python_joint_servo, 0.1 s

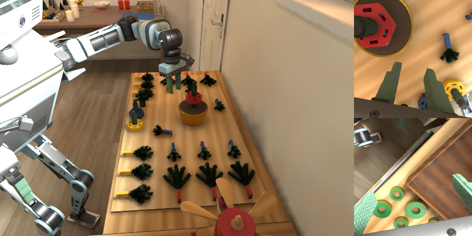R joints 152 63 -95 127 -65 99 -17, 381 -269 249, 0 1 -100, 99 -12 0, 110. L joints 142 60 -102 97 -81 90 12, 538 366 192, 9 -2 -100, -41 -91 -1, 34. Torso joints 335. Base. Camera 853 -446 700, -28 74 -61, 94 35 0
right.servo_j([2.654, 1.093, -1.652, 2.213, -1.140, 1.724, -0.301])
right.gripper.move(0.110)
left.servo_j([2.480, 1.053, -1.772, 1.691, -1.417, 1.572, 0.206])
left.gripper.move(0.034)
torso.move(0.335)
base.move(0.000, 0.000, 0.000)

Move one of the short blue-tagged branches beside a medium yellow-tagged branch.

left.servo_j([2.416, 1.070, -1.784, 1.906, -1.537, 1.416, 0.610])
